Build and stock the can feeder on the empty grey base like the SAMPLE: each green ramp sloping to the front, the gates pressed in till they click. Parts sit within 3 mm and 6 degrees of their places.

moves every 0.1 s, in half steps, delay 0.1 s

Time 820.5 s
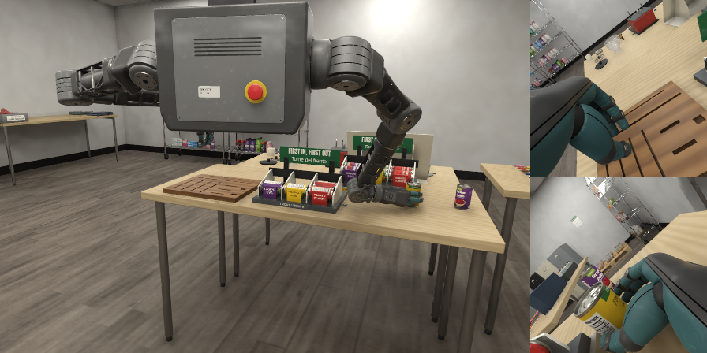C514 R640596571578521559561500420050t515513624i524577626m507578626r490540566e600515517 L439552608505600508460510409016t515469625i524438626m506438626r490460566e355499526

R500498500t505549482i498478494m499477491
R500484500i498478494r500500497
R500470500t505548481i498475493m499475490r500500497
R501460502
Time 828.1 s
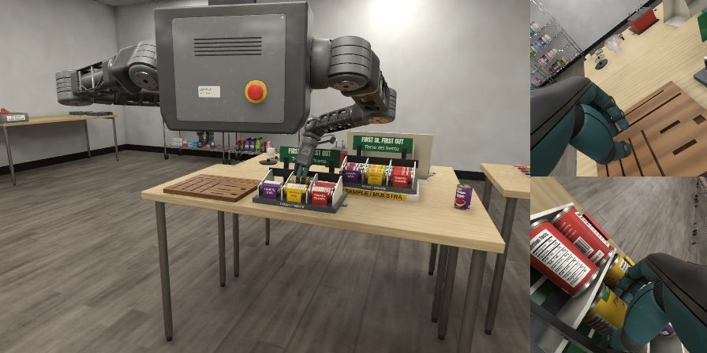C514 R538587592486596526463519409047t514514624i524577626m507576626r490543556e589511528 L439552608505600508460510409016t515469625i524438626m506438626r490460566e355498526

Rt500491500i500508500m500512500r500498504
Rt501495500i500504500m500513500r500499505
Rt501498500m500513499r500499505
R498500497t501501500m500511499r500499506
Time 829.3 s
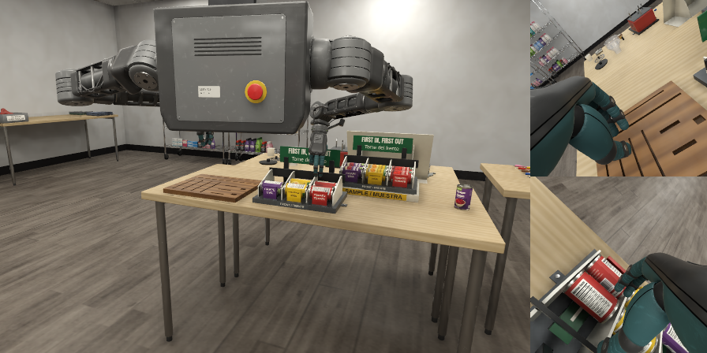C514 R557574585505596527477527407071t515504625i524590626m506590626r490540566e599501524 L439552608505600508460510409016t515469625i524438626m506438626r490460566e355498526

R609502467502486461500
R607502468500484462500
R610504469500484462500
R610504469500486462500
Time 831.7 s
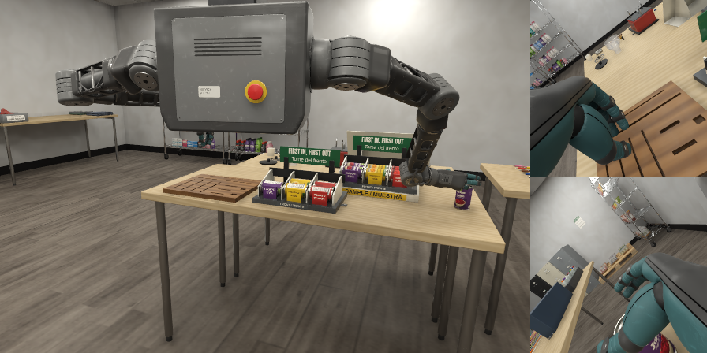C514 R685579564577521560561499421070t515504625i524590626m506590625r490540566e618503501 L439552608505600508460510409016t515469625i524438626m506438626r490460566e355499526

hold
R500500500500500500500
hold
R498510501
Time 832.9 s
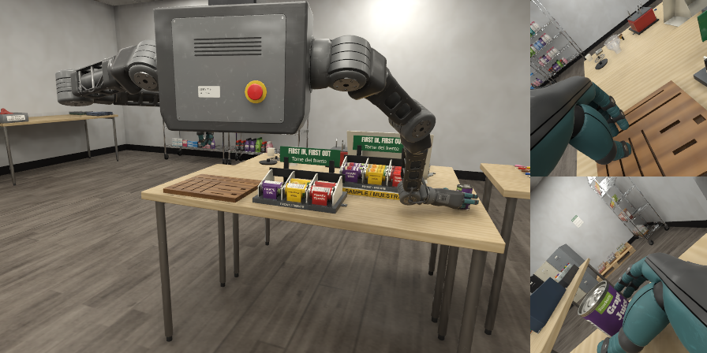C514 R685596564578521559561499420070t515504625i524590626m506590625r490540566e606520507 L439552608505600508460510409016t515469625i524438626m506438626r490460566e355499526

hold
Rt500504500i500496500m500495500
hold
Rt500504500i500496500m500495500
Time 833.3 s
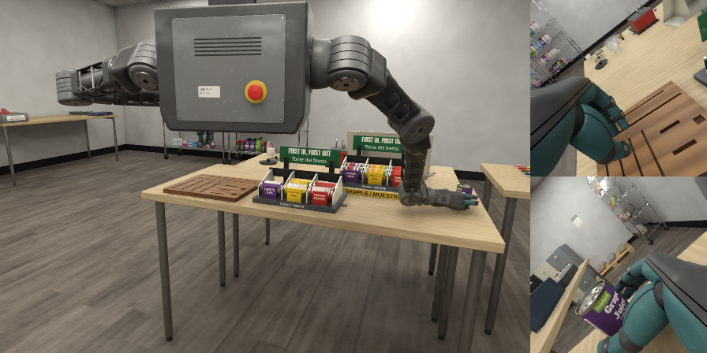C514 R685596564578521559560499420066t515506625i524587626m506587625r490540566e606521507 L439552608505600508460510409016t515469625i524438626m506438626r490460566e355499526

Rt500504500i500496500m500495500
Rt500504500i500496500m500495500
Rt500504500i500496500m500495500
Rt500504500i500495500m500495500
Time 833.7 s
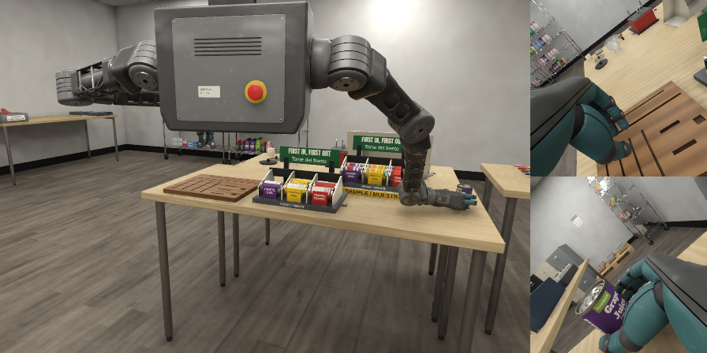C514 R685596564578521559560499420056t515511625i524582626m506581625r490540566e606521507 L439552608505600508460510409016t515469625i524438626m506438626r490460566e355499526

Rt500504500i500495500m500495500
Rt500504500i500495500m500499500
Rt500499500i500495500m500501500
Rt500507499m500496499
Rt502526495i499488498m500487497r500500497
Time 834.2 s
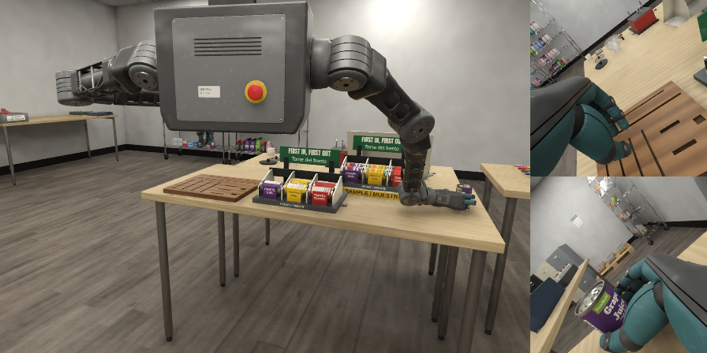C514 R685596564578521559560499420051t515512625i524577626m506578625r490540566e606521507 L439552608505600508460510409016t515469625i524438626m506438626r490460566e355499526

Rt504543487i498480495m499479493
Rt505547483i497476493m499477491r500500497
R500492500t505548482i497474493m499475491r500500497
R500478500
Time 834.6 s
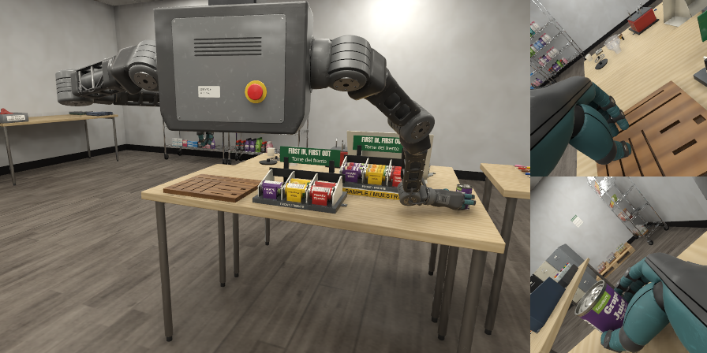C514 R685596564578521559560499420046t515515624i523576625m506576625r490540563e606521507 L439552608505600508460510409016t515469625i524438626m506438626r490460566e355499526

R502466499r500500497
R503460501r500501497
R501468502
R498482501r500501497
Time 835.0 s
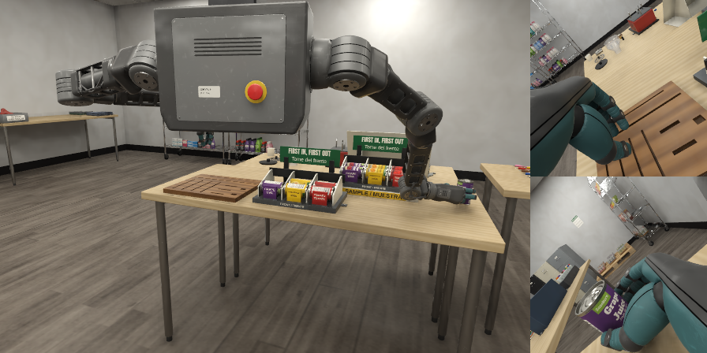C514 R685590564578521559560499420046t515515624i523576625m506576625r490541559e611513506 L439552608505600508460510409016t515469625i524438626m506438626r490460566e355498526

hold
hold
Rr500501499
R500496500
R488472503499502503500
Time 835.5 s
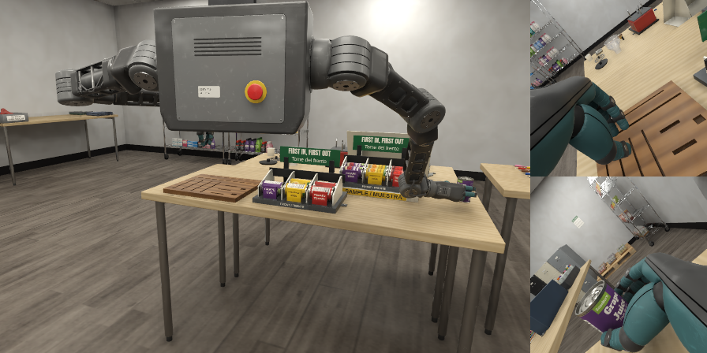C514 R685589564578521559560499420046t515515624i523576625m506576625r490542556e612513505 L439552608505600508460510409016t515469625i524438626m506438626r490460566e355499526

R471446506500504507500
R441440516501508516500
R412456522499510524500
R389470527499512529500e509456504
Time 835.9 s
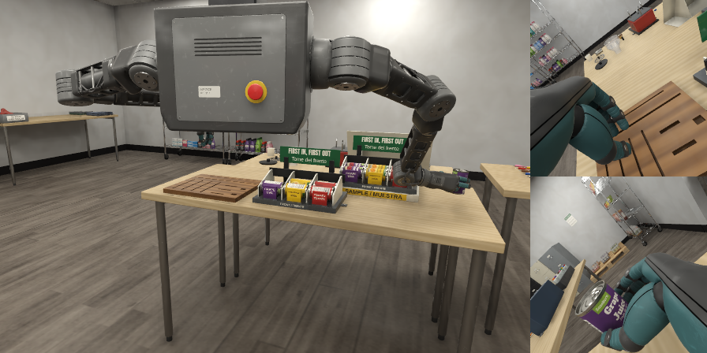C514 R677580566578527556557504418046t515515624i523576625m506576625r490543556e616504503 L440552608505600508460510409016t515469625i524438626m506438626r490460566e355498526

R387476526500512531500e502464511
R388476525500512531500e499470513
R389476527499512532500
R387476526497512530500
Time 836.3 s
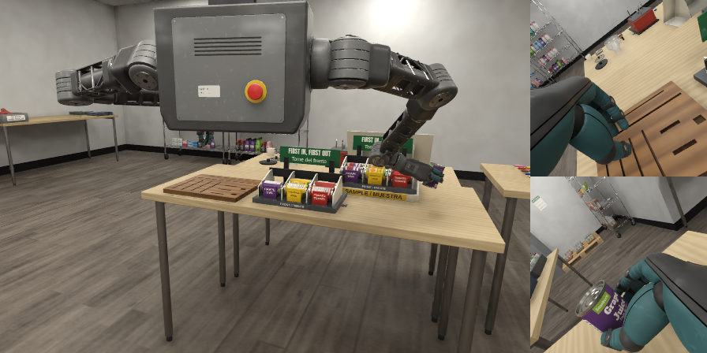C514 R655576570575543550549515414046t515515624i523576625m506576625r490543556e618496504 L439552608505600508460510409016t515469625i524438626m506438626r490460566e355498526

R388476528499512532500
R387476526499512532500
R388476528499514532500
R388476525499514529500
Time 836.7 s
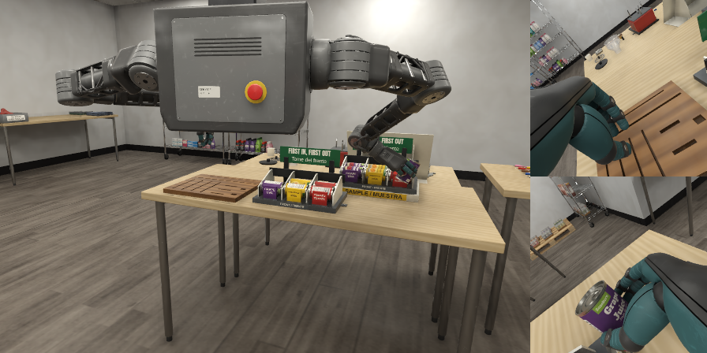C514 R632572575568559543537523410046t515515624i523576625m506576625r490543556e616494508 L439552608505600508460510409016t515469625i524438626m506438626r490460566e355499526

R389478527500512531500
R388478525499512532500e473494536
R389476527499512532500e471492537
R389476527499512532500
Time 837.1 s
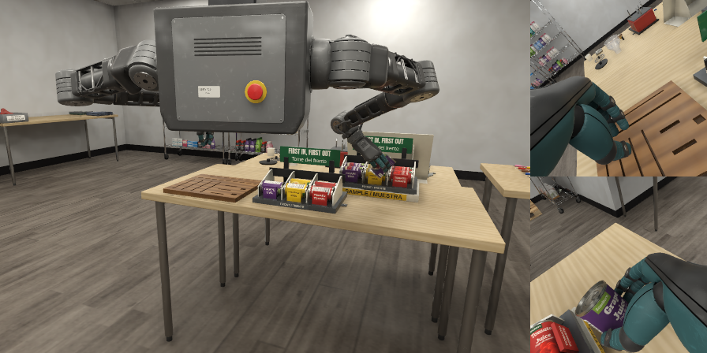C514 R610568580558573537524528407046t515515624i523576625m506576625r490543556e611493514 L439552608505600508460510409016t515469625i524438626m506438626r490460566e355498526

R391478526500512531500
R390478524500512531500
R390478524499512529500
R391478526497512530500t504548482m500476492
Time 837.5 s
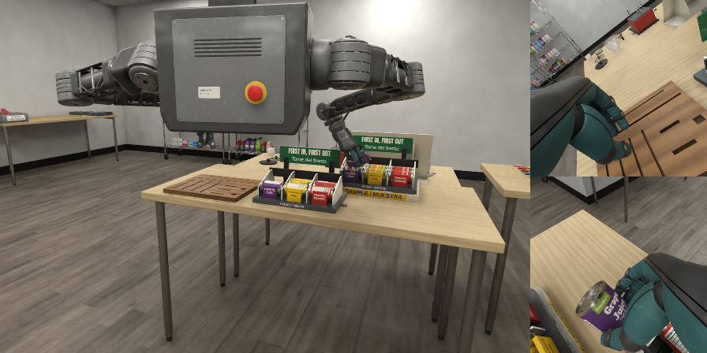C514 R587564585545583533509532406046t515515624i523576625m506576625r490543556e605493521 L439552608505600508460510409016t515469625i524438626m506438626r490460566e355499526

R393476525499512532500
R393476525499512532500
R393478525500512531500
R393480525500512531500
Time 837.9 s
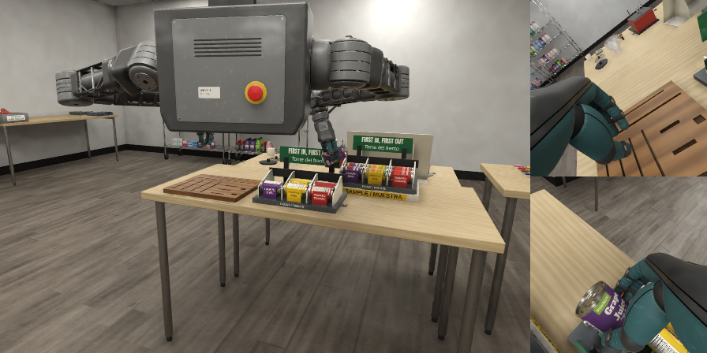C514 R565559590529592528494531405046t514515624i524576625m507576625r490543556e597494528 L439552608505600508460510409016t515469625i524438626m506438626r490460566e355499526

R392478523500512531500
R392478523499512532500
R393478525499512532500
R393482525500512531500
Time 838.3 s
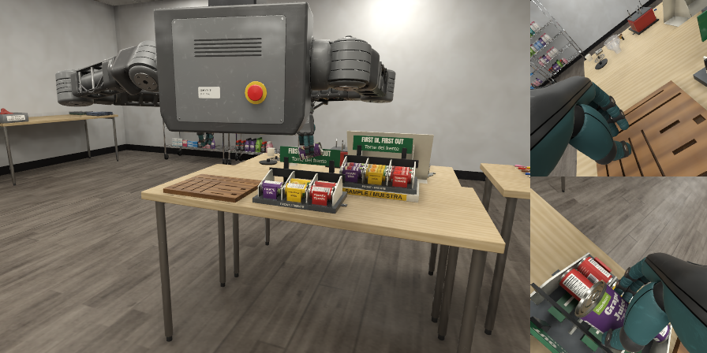C514 R543556594511596526480528406046t514515624i524576625m507576625r490543556e588496533 L439552608505600508460510409016t515469625i524438626m506438626r490460566e355499526

R392486523500512531500
R396508523499512529500
R407530521500510526500
R439564512500508519500
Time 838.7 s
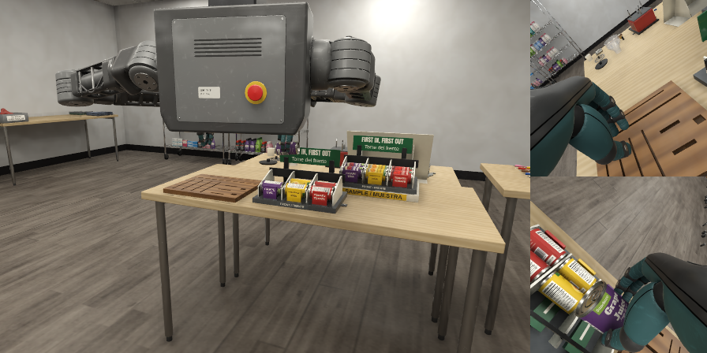C514 R521555599494597525467522408046t514515624i524576625m507576625r490543556e578499538 L439552608505600508460510409016t515469625i524438626m506438626r490460566e355499526

R473582505
R497580499
R502558499
R501530502t506548482m498475491
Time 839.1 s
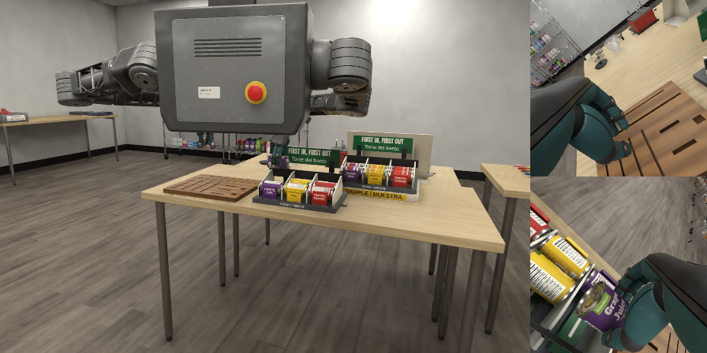C514 R515570600488596525463519409046t514515624i524576625m507576625r490543556e571506538 L439552608505600508460510409016t515469625i524438626m506438626r490460566e355499526

R501512502
hold
hold
R503498501501500502500
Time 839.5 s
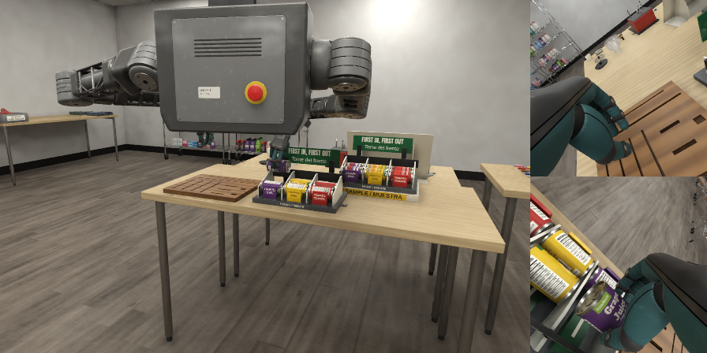C514 R515572600488596525463520409046t515515624i523576625m505575625r490543556e571508538 L439552608505600508460510409016t515469625i524438626m506438626r490460566e355499526

R504498502504500502500
R504508502
R500522500
R499538498
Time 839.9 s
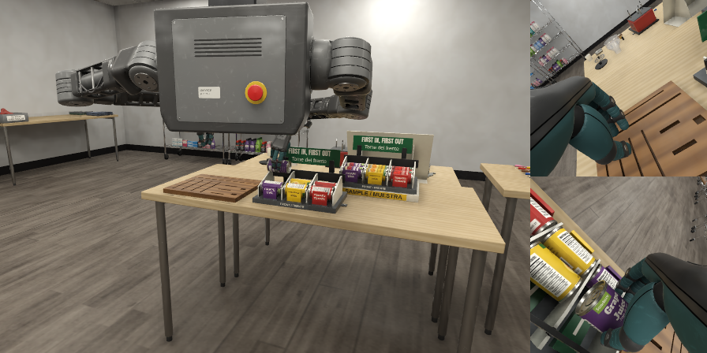C514 R516573601488595527463521409046t515515624i523576625m505575625r490543556e572508537 L439552608505600508460510409016t515469625i524438626m506438626r490460566e355499526

R499546498
R500548500
R501546502
R500538500
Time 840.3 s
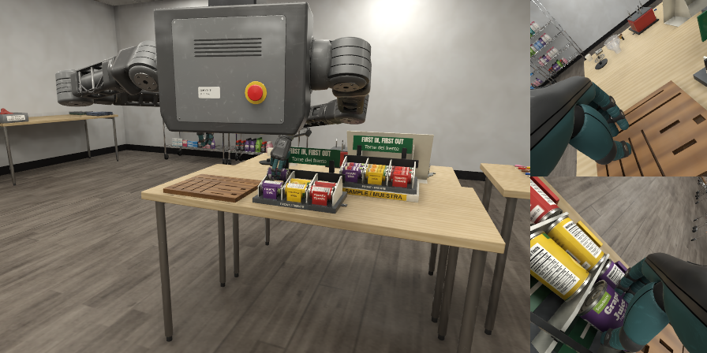C514 R515583600487596527463521409046t515515624i523576625m505575625r490543556e569512537 L439552608505600508460510409016t515469625i524438626m506438626r490460566e355499526

R500530500
R500516500
hold
R500506496
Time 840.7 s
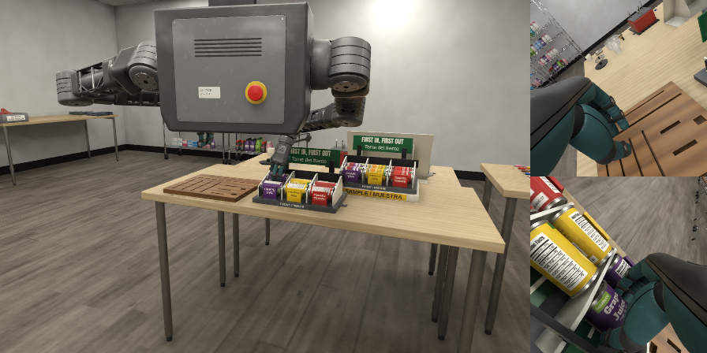C514 R516587601487595527463520409046t516515625i523576625m505575625r490543556e567514537 L439552609505600508460510409016t515469625i524438626m506438626r490460566e355499526

hold
Rt502549481m501478491
R499500498500500500500
hold
hold
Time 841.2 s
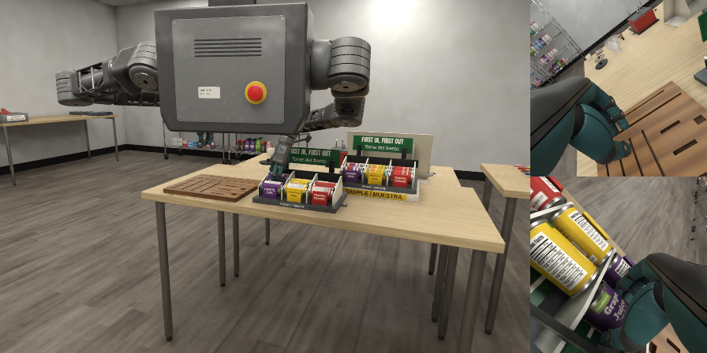C514 R515587601487596526463520409046t515515624i523576625m506575625r490543556e567514537 L439552608505600508460510409016t515469625i524438626m506438626r490460566e355499526

hold
R502500499500500500500
hold
hold
R499500498
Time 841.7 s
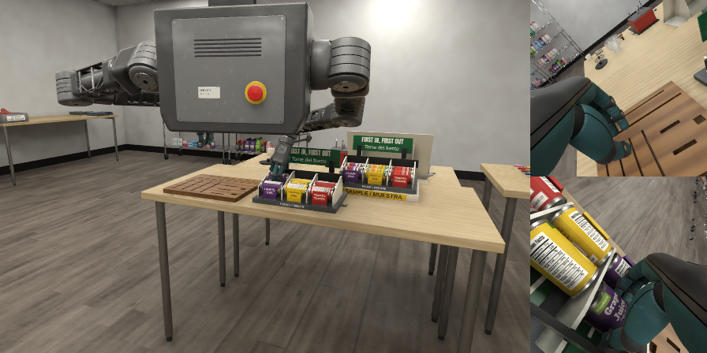C514 R516587601487596526462520409046t514515624i524576625m507575625r490543556e567514537 L439552608505600508460510409016t515469625i524438626m506438626r490460566e355499526

hold
R500500500
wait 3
Rt503531493i499485497m499485496
Rt500505500i500497500m500497500
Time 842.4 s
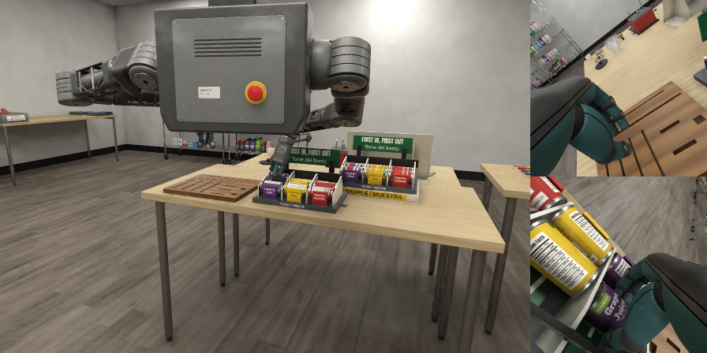C514 R516587601487596526463520409046t514515624i524576625m507575625r490543556e567514537 L439552608505600508460510409016t515469625i524438626m506438626r490460566e355499526

Rt500498500i500502500m500502500
Rt500497500i499504500m500504500
Rt500493499i500508500m500508500r500499502
Rt501494500i500507500m500512500r500499505
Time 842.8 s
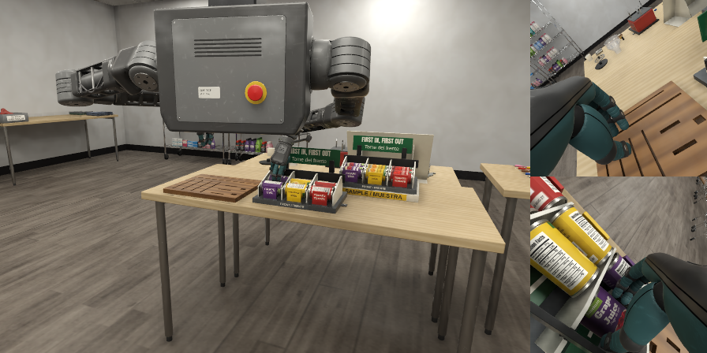C514 R516587601487596526463520409051t514511625i524579626m507577625r490543556e567514537 L439552608505600508460510409016t515469625i524438626m506438626r490460566e355499526

Rt501498500i500503500m500512500r500499505
Rt501501500m500512499r500499506
R499492494t501501500m500512500r500499505
R497462492t501501500m500511500r500499504
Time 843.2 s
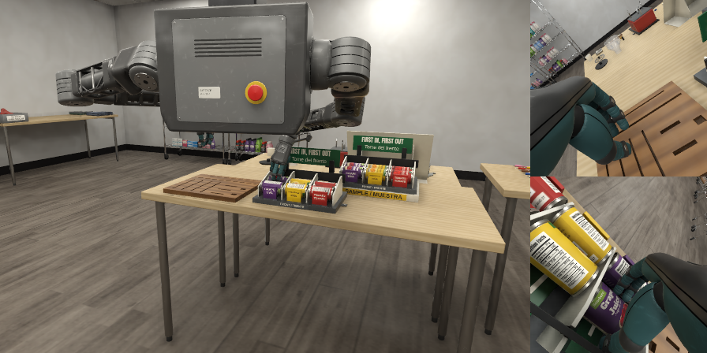C514 R516586602487595527462520409058t515510624i524584626m506582625r490541563e567514537 L439552609505600508460510409016t515469625i524438626m506438626r490460566e355499526

R510440486501498497500m500509500
R546436483m500499500
R581452478500500500500m500492500
R601464470
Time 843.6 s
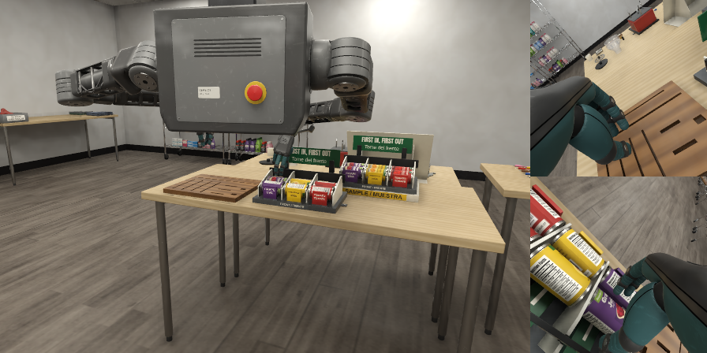C514 R523575598487595527463521409061t515510624i524583626m506589625r490540566e579509534 L439552608505600508460510409016t515469625i524438626m506438626r490460566e355499526

R605470468m500495500
R605472467m500498500
R606472469
R606472466
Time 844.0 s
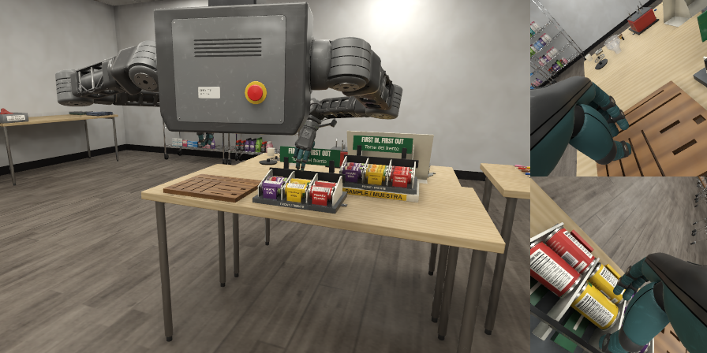C514 R544569592487595527463521409058t515510624i524583626m506584625r490540566e596506525 L439552608505600508460510409016t515469625i524438626m506438626r490460566e355499526

R606474466
R605474468
R605472468
R605472468
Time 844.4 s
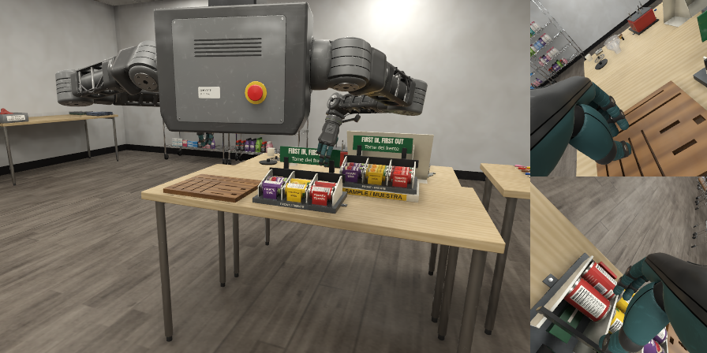C514 R563564586487595527463520409058t515510624i524583626m506584625r490540566e606504517 L439552608505600508460510409016t515469625i524438626m506438626r490460566e355499526

R606472466
R607472468
R606472469
R605472468
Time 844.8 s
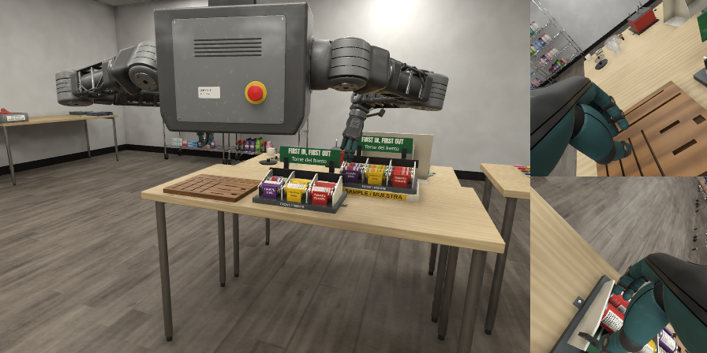C514 R584558579487595527463520409058t515510624i524583626m506584625r490540566e615500507 L439552608505600508460510409016t515469625i524438626m506438626r490460566e355499526

R599474469
R586478472
R565484480
R534492490
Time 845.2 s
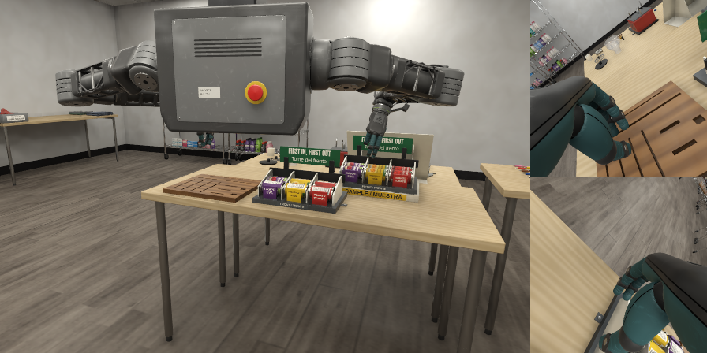C514 R603553573487596527463520409058t515510624i524583626m506584625r490540566e620497498 L439552608505600508460510409016t515469625i524438626m506438626r490460566e355499526

hold
R498500501
hold
hold
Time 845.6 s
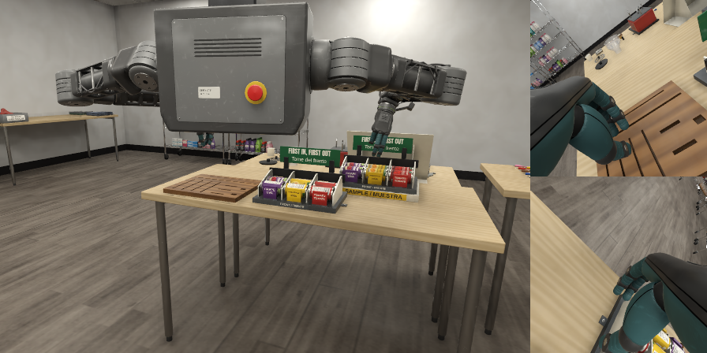C514 R605553572487596526463520409058t515510624i524583626m506584625r490540566e621496497 L439552608505600508460510409016t515469625i524438626m506438626r490460566e355499526

hold
hold
hold
hold
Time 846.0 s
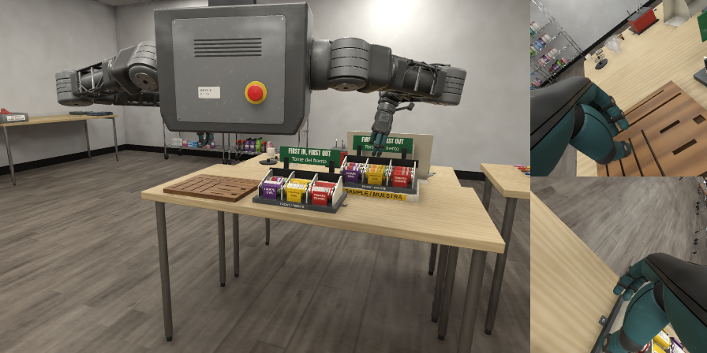C514 R605553572487596526463520409058t515510624i524583626m506584625r490540566e621496497 L439552608505600508460510409016t515469625i524438626m506438626r490460566e355499526

hold
hold
hold
hold
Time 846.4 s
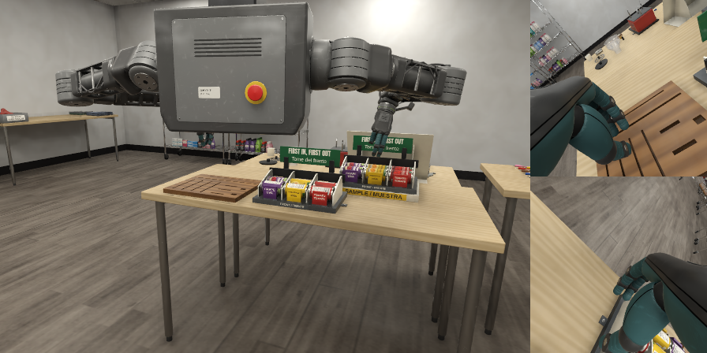C514 R605553572487596526463520409058t515510624i524583626m506584625r490540566e621496497 L439552608505600508460510409016t515469625i524438626m506438626r490460566e355499526

done
